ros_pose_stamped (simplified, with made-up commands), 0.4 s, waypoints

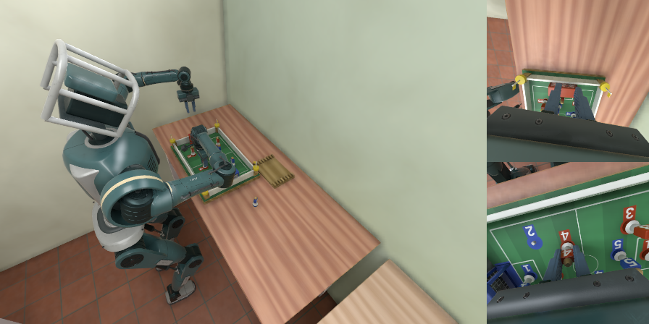R 385 104 59, 1 1 -100, 1 100 1, 21. L 457 394 204, 0 -1 -100, 99 -14 0, 25. Base. Camera 100 -703 925, 38 58 -72, 84 -54 1
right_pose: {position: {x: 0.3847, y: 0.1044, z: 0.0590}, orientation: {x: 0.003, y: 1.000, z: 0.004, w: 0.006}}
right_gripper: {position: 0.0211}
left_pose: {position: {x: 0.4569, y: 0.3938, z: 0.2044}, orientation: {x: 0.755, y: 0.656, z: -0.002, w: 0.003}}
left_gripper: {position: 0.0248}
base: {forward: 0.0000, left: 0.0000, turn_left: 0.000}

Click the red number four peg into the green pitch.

right_pose: {position: {x: 0.3848, y: 0.1034, z: 0.0600}, orientation: {x: 0.003, y: 1.000, z: 0.004, w: 0.006}}
right_gripper: {position: 0.0000}
left_pose: {position: {x: 0.4584, y: 0.3946, z: 0.2035}, orientation: {x: 0.755, y: 0.656, z: -0.003, w: 0.003}}
base: {forward: 0.0001, left: 0.0001, turn_left: 0.000}
